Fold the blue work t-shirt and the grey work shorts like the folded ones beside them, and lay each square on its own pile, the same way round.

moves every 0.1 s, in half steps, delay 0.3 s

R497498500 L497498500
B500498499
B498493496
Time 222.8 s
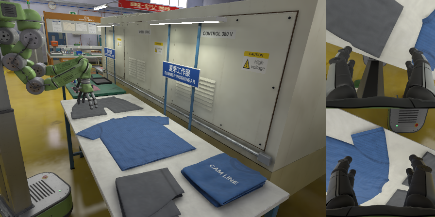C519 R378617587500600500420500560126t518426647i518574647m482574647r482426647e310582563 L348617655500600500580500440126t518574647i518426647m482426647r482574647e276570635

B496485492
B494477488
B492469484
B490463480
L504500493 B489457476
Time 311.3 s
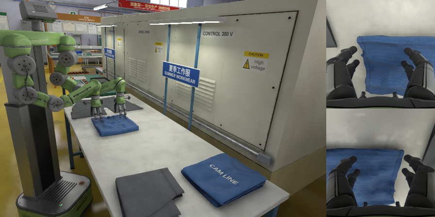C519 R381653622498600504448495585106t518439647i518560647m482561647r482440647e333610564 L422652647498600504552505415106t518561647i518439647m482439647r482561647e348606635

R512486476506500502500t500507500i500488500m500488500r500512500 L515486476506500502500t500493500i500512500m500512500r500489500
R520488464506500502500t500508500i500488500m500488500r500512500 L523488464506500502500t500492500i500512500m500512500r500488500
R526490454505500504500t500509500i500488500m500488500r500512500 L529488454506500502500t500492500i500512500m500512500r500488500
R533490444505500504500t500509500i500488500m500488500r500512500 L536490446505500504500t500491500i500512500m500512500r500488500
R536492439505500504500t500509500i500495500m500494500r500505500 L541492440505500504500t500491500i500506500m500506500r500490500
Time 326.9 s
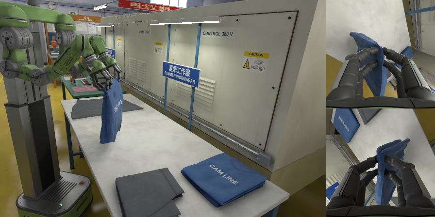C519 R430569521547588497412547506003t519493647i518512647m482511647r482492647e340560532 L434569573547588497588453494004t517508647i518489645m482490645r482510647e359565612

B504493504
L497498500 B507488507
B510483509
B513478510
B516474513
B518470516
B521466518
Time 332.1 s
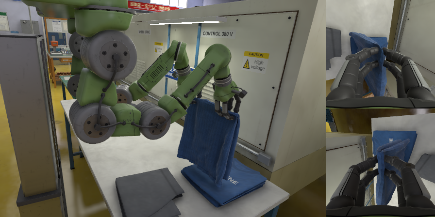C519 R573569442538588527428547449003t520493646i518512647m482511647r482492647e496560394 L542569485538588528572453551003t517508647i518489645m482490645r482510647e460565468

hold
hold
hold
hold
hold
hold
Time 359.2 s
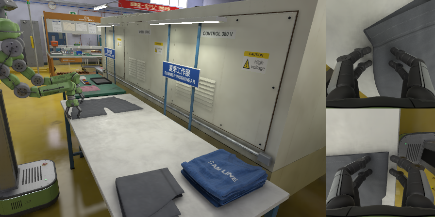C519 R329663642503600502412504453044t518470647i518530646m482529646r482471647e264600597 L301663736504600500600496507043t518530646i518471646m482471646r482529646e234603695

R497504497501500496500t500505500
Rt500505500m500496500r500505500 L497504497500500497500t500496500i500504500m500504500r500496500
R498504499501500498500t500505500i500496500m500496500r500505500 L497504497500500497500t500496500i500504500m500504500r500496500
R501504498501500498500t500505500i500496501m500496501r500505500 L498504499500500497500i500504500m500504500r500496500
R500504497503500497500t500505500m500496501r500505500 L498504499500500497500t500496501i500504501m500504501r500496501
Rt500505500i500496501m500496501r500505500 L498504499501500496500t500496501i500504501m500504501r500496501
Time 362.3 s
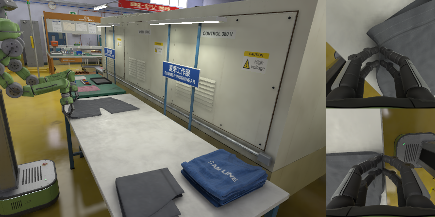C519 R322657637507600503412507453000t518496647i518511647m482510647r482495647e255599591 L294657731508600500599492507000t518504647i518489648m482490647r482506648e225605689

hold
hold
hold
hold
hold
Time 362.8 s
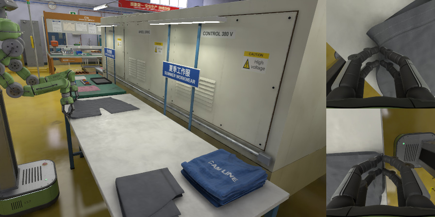C519 R322657637506600503412507454000t518496647i518511647m482510647r482495647e255599591 L294657731507600500599493507000t518504647i518489648m482490647r482506648e225605689

R463500476 L466498479
R427498453 L430498456
R413496444 L415498446
R422494449e432494447 L422496449e458500472
R436498458 L436498458e443500462
R448498466 L446500464
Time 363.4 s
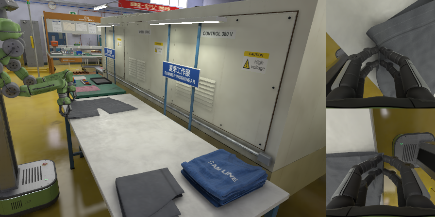C519 R315657633506600503412507454000t518496647i518511647m482510647r482495647e248597586 L288657727507600500599493507000t518504647i518489648m482490647r482506648e218605685

R458496475 L455498472
R467496480 L464498477
R475494484 L473498482
R482492490 L482496487
R494484498503498497500 L491492495498498499500
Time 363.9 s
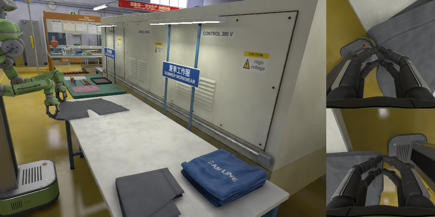C519 R299656623507600503412507454000t518496647i518511647m482510647r482495647e233594574 L271656716508600501599492507000t518504647i518489648m482490647r482506648e202605675

R505476504505498494500 L500488500498496496500
R516460511505496491500 L508482507497494495500
R526446519506496490500 L512476508497494495500
R530440520506496490500 L515472510497494495500
R531440522506498490500 L515472510498492493500
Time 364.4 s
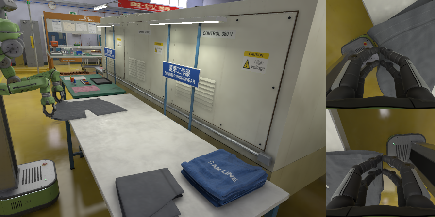C519 R295652621509599505412510453000t518496647i518511647m482510647r482495647e229591571 L267654714509600500599491508000t518504647i518489648m482490647r482506648e198604672

R531442522508498488500 L513474509497492492500
R529442522508498488500 L513474509495494493500
R530444520508498488500 L513474509495494493500
R531444522506498487500 L513474509495492493500
R531444522507498485500 L513474509495492493500
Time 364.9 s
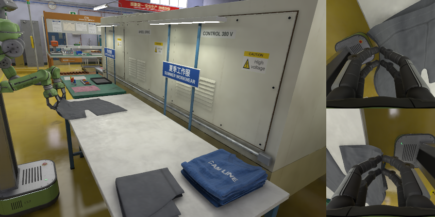C519 R303637626518598511415521451000t518497647i518511647m482510647r482495647e232590573 L271648716515599498598485515000t518504647i518489647m482490647r482506648e201604673

R530444523509498487500 L513474509495492493500
R530444523509498487500 L515474507495490493500
R530444523508498488500 L515474510495490493500
R531444522508498488500 L513474509494490492500
R531446522508498488500 L513476509494488492500
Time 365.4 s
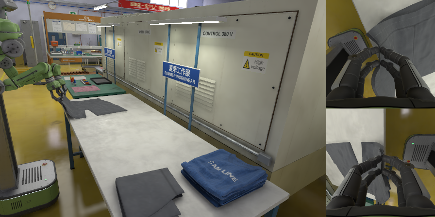C519 R312622632529594518420535452000t518497647i518511647m482510647r482495647e237591576 L275641718521598494596481522000t518504647i518489647m482490647r482506648e205603675

R531450522506500490500 L513476509492488493500
R531450522506500490500 L511478509492488493500
R530452520506500490500 L511478509492486493500
R528456519505500491500 L512480508492486493500
R516472511 L507486504
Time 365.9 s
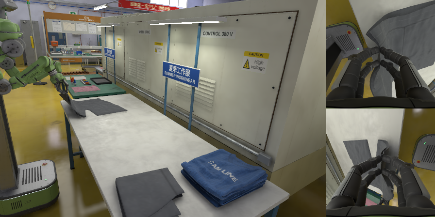C519 R321608638539589524424546453000t518497647i518511647m482510647r482495647e244591582 L279634720528596491591476533000t518504648i518489647m482490647r482506648e208603678

hold
R498498499501500498500
R498498499
hold
hold
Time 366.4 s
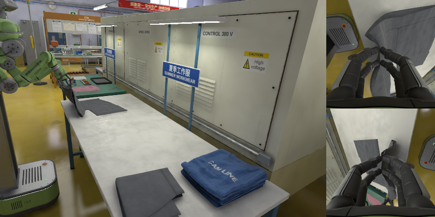C519 R327600642544586527427551455000t518497647i518511647m482510647r482495647e250590586 L282631722533594489587475542000t518504648i518489647m482491647r482506648e211603680

hold
hold
hold
hold
hold
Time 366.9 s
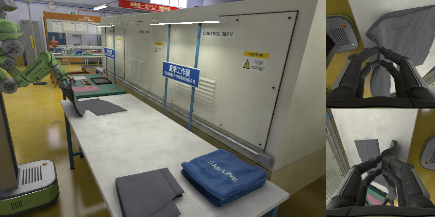C519 R327600642544586527427552455000t518497647i518511647m482510647r482495647e250590586 L282631722533594489587475542000t518504648i518489647m482491647r482506648e211603680

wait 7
B503500500
B512501500
B525501500
B537501500
B547501500
B553501500
B555501500
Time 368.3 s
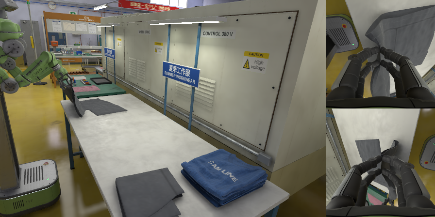C519 R329599644545585528428552455000t518497647i518511647m482510647r482495647e254590589 L284630724533594489587474542000t518504648i518489647m482491647r482506648e214603683

B552501500
B547501500
B537500500
B526500500
B513500500
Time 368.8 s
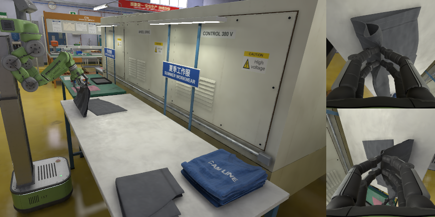C519 R354600659544586527427551455000t518497647i518511647m482510647r482495647e276590603 L309631739532594489587475542000t518504648i518489647m482491647r482506648e237603697

hold
hold
hold
hold
hold
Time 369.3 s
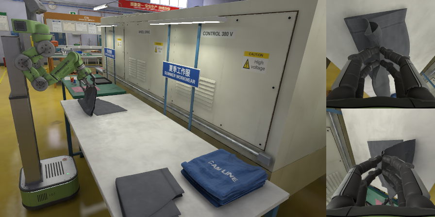C519 R364600665544586527427551455000t518497647i518511647m482510647r482495647e286590609 L319631745532594489587475542000t518504648i518489647m482491647r482506648e247603702

hold
hold
hold
hold
hold
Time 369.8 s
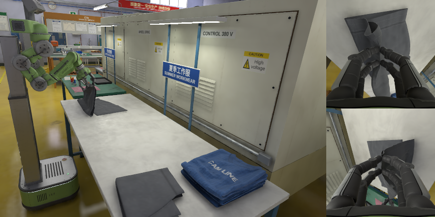C519 R364600665544586527427552455000t518497647i518511647m482510647r482495647e286590609 L318631745532594489587475542000t518504648i518489647m482491647r482506648e247603703

hold
hold
hold
hold
hold
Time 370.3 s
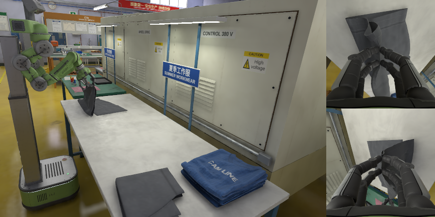C519 R363599665544586527427552455000t518497647i518511647m482510647r482495647e287590609 L318631745533594489587475542000t518504648i518489647m482491647r482506648e247603703

hold
hold
hold
hold
R516516511496500505500e523510520 L507506504496492505500
R534532521494500510500e544514538 L513512509492486509500
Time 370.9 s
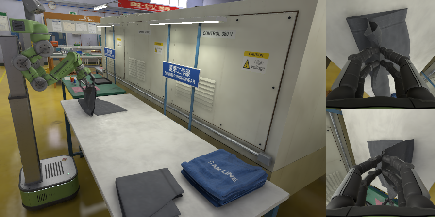C519 R363600665544586527427552455000t518497647i518511647m482510647r482495647e287590609 L318631745533594489587475542000t518504648i518489647m482491647r482506648e247603703

R545540528492500512500e550510543 L518516513491482511500
R546542529492500512500 L520516514492482509500
R545544531492500512500 L519518511494482510500
R545544531494500510500 L518518513494484513500
R545548531494498510500 L519520511495484515500
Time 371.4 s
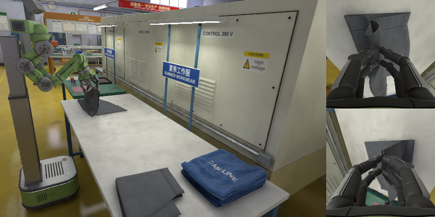C519 R371606669538590523424544453000t518497647i518511647m482510647r482495647e294592615 L321633747528595487584482551000t518504648i518489647m482490647r482506648e251603706

R546552529492498512500 L519520511497486513500
R549554532491498513500 L521522513497486513500
R549554532492498512500 L521522515497486513500
R548554533491496511500 L521524515498484514500
R545552531491496511500 L520522514498486514500
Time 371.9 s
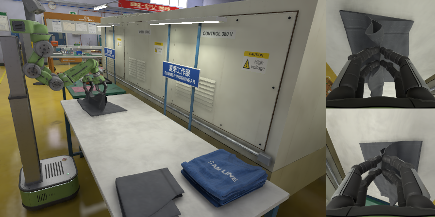C519 R383620677527595517420531449000t518497647i518511647m482510647r482495647e308592625 L327639750518597486577495563000t518504647i518489647m482490647r482506648e258603712

R545550531494496510500 L521522513498486514500
R545552528495496509500 L521520513500488513500
R545552528493496508500 L519520511501488514500
R543550526493496508500 L519520511501488514500
R540546527495496509500 L519520511502488513500
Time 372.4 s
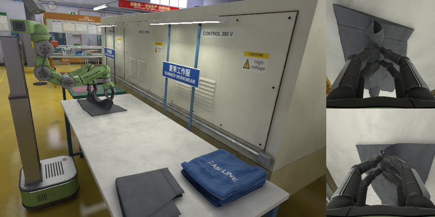C519 R396634686515598510419518444000t518497647i518511647m482510647r482496647e323591636 L332646754507599485568506573000t518504647i518489648m482490647r482506648e267602718

R537542524495496509500 L516518511502488513500
R533536520495496506500 L515516510502490510500
R528532519496496505500 L513514509501492508500
R525528516496496505500 L512512508500492506500
R524524515499496504500 L511510509500492506500
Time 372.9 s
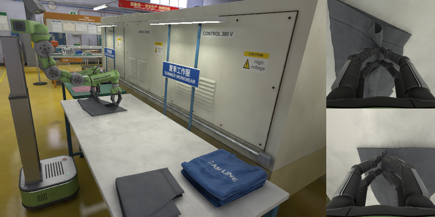C519 R407647692506600504420507441000t518497647i518511647m482510647r482496647e338587645 L337652757495599487559513580000t518504647i518489648m482490647r482506648e276600722

R522520514499496504500 L511510509500492506500
R519516511497498503500 L510508506500494506500
R510506506 L506504502
R502500501
hold
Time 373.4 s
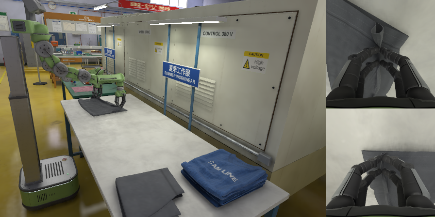C519 R414654697500600501422501438000t518497647i518511647m482510647r482496647e349581653 L341655760490599487552517584000t517504647i518489648m482490647r482506648e282598726

hold
hold
hold
R505504504500498500500 L505502504499498502500
R511508509 L509506508495498503500
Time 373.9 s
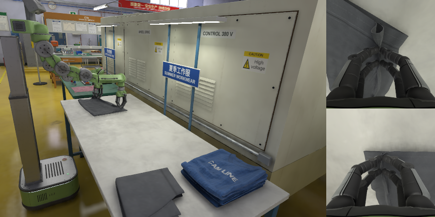C519 R415655697500600500422500438000t518497647i518511647m482510647r482496647e352579654 L341655760490599487552517584000t517504647i518489648m482490647r482506648e283598726

R518510513500498500500 L514508512495498503500
R520514514 L516510511493498502500
R518512513 L515508510493498502500
R511506509 L512506510496498502500
R503500503501498498500
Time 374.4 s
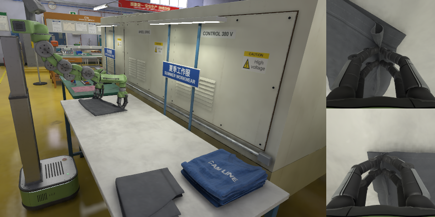C519 R418657700500600500423500437000t518497647i518511647m482510647r482496647e355575657 L344657762488598483550521584000t517504647i518489648m482490647r482506648e286596729

L500498500
hold
hold
hold
hold
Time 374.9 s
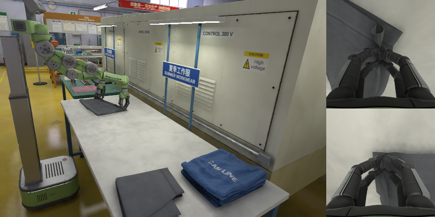C519 R421659702500600500423500436000t518497647i518511647m482510647r482496647e361567661 L346659763487597480549524584000t517504647i518489648m482490647r482506648e290593732

R495496496
hold
hold
Rt500527483m500463475r500538472 Lt501472482i500540474r500460472
Rt500515490i500473485m500475485r500525483 Lt501484489i500528483m500527484r500473483
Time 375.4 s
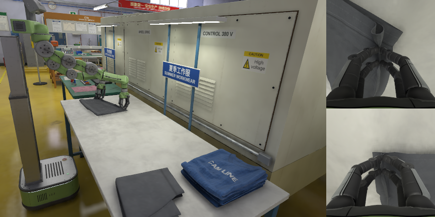C519 R421659702500600500423500436000t518497647i518511647m482510647r482496647e361567661 L346659763487597480549524584000t517504647i518489648m482490647r482506648e291593732

Rt500491498i500499496m500500496r500497496 Lt501508498i500502496m500501496r500501496
Rt500479500i500517500m500519500r500476499e503498500 Lt501523499i500482499m500481499r500523499
Rt500475500i500523501m500523501r500472500 Lt501525500i500477500m500477500r500527499
Rt500477501m500523502r500474501 Lt500522500i500477501m500477501r500526500
Rt500489500i500511500m500510500r500488500 Lt500509500i500489500m500489500r500512500
R494496495t500497500i500503500r500497500 Li500497500m500497500r500503500
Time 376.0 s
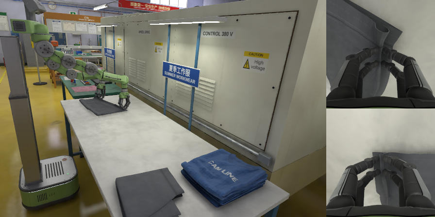C519 R421659702500600500423500436016t518484646i518516645m482516645r482486646e361567661 L346659763487597480549524584017t518517646i518484646m482484645r482514646e290593732

Rm500499500e502500501
Re503500503
Re503500503 L498498499i500501500
R495496496e502498501
Re503496503 L500496500
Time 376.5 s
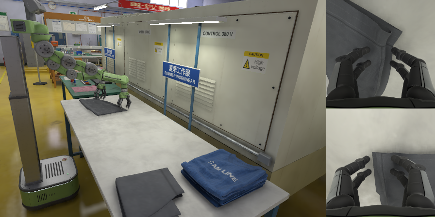C519 R421659701500600500423500436047t518469646i518532647m482531646r482468646e361568661 L346659763487597480549524584047t518531646i518468646m482468646r482532646e290593732

Re503494503
R495496496e503492503
R497494497e503490503 L500496500
R497492497e503492503 L500494500501500498500
R498488499e502494501 L500492500504500498500
